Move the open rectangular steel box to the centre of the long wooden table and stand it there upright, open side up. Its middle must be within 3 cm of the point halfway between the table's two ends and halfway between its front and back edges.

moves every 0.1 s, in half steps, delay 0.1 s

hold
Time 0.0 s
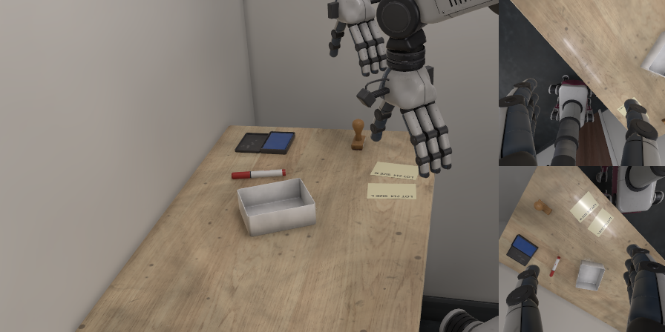C527 R548624599500600500548500412126t500425645i523574647m500574647r477574647e600518562 L556631501500600500452500588126t500576645i523426647m500426647r477426647e619547460

Rt500498499i500503499m500503499r500503499
Rt500490494i500510495m500510495r500510495
Rt500481487i500520489m500520489r500520489
Rt500476482i500524484m500524484r500524484
Rt500480484i500520486m500520486r500520486
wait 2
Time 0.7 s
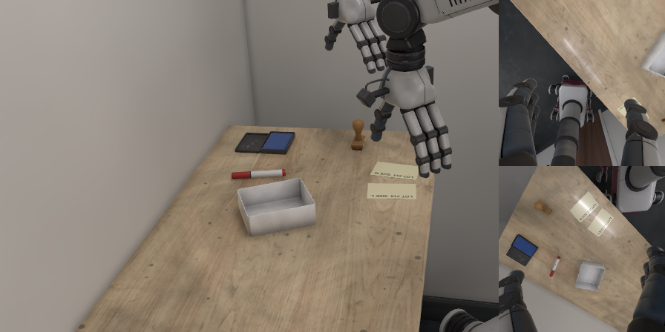C527 R548624599500600500548500412126t500404631i523597633m500597633r477597633e600518562 L556631501500600500452500588126t500576645i523426647m500426647r477426647e619547460

hold
R497502497t500501500i500499500m500499500r500499500
R475514483500504500500t500509509i500490506m500490506r500490506
R450528466500506500500t500511510i500487508m500487508r500487508
R431540454500508500500t500511509i500487508m500487508r500487508
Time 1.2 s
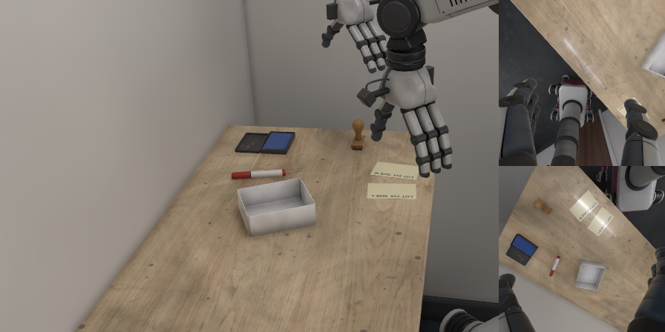C527 R546624598500600500547500412126t500400627i523599631m500599631r477599631e598519561 L556631501500600500452500588126t500576645i523426647m500426647r477426647e619547460

R423546448500510500500t500505503i500498501m500498501r500498501
R423550448500512500500t500515509i500493504m500493504r500493504e442548479
R425552447499510503500t500504503i500496503m500496503r500496503
R423554448499510503500
R426558449499512503500t500504502i500496502m500496502r500496502
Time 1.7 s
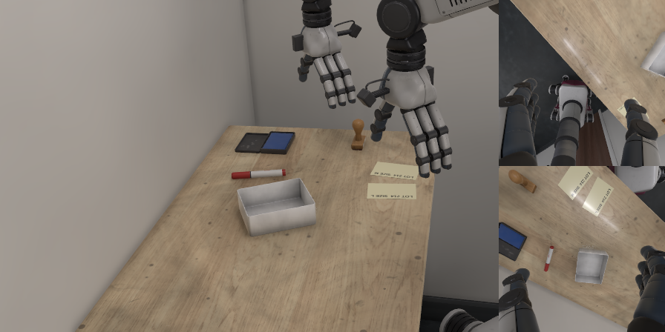C527 R527637585501600500539500408126t500414638i523586639m500586639r477586639e583531555 L556631501500600500452500588126t500576645i523426647m500426647r477426647e619547460

R428562450499512503500t500517508i500490505m500490505r500490505
R431566454499510503500t500503502i500498501m500498501r500498501
R435572457499510503500t500507504i500496502m500496502r500496502e449570494
R440580459499510503500t500491496i500505498m500505498r500505498e451574498
R448586465501510502500e455578498
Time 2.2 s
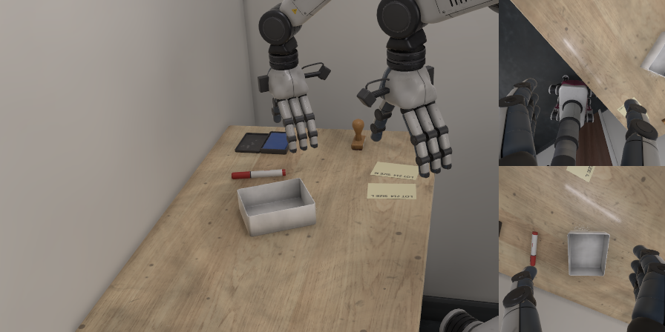C527 R508654572501600500529500404126t500421642i523580642m500580642r477580642e569550551 L556631501500600500452500588126t500576645i523426647m500426647r477426647e619547460

R459590472501510502500e461580498
R473582482499510503500
R485566493499508503500
R495538498
hold
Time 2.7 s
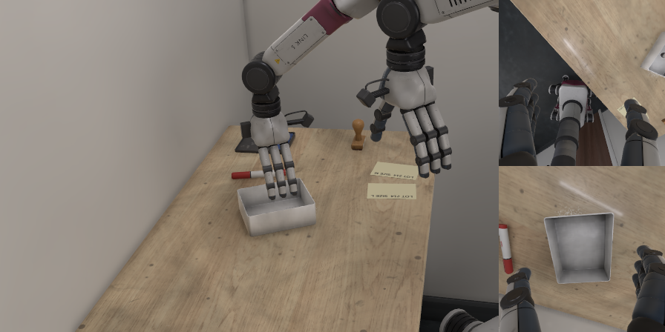C527 R499675566500600500521500402126t500414639i523584641m500584641r477584641e560569550 L556631501500600500452500588126t500576645i523426647m500426647r477426647e619547460

hold
hold
R503520503t500507504i500495503m500495503r500495503
R506542504i500494504m500494504r500494504
R506550504497502499500
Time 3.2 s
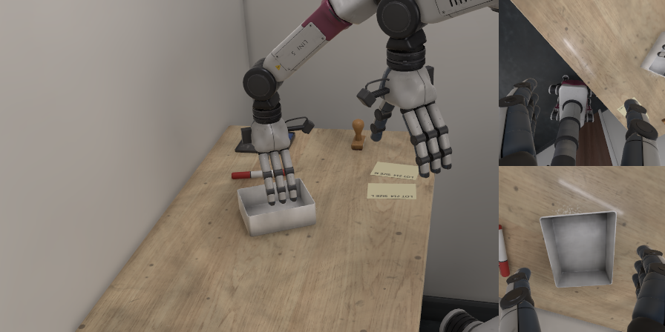C527 R499678566500600500520500402126t500415639i523584641m500584641r477584641e559570550 L556631501500600500452500588126t500576645i523426647m500426647r477426647e619547460

R503544501t500504502i500499500m500499500r500499500
R503532501500500500500t500508504i500497501m500497501r500497501
R502518499t500506503i500491503m500491503r500491503
R500508500t500509502i500489503m500489503r500489503
Rt500508500
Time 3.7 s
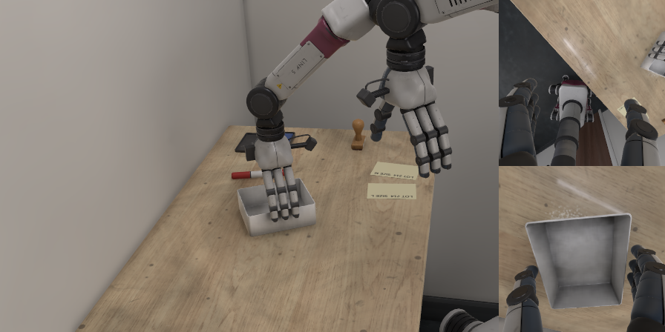C527 R500688566500600500520500402126t500424645i523577645m500577645r477577645e557577551 L556631501500600500452500588126t500576645i523426647m500426647r477426647e619547460

R500500500i500493501m500493501r500493501
Rt500498500i500499501m500499501r500499501
Rt500499501i500497501m500497501r500496501
R500496500t500506504i500495502m500495502r500495502
R500492500t500509504i500493502m500493502r500494502
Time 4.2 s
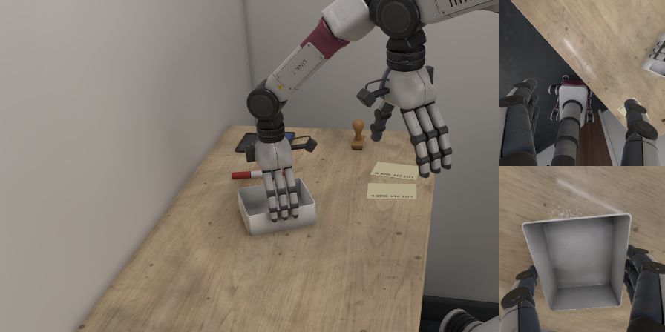C527 R500688566500600499520499402125t500426645i523569647m500569647r477569647e557577551 L556631501500600500452500588126t500576645i523426647m500426647r477426647e619547460

R500480500t500514505i500491501m500490501r500491501
R499468496m500491501
R498456482
R495452461m500493501r500493501
R490464434e519492475
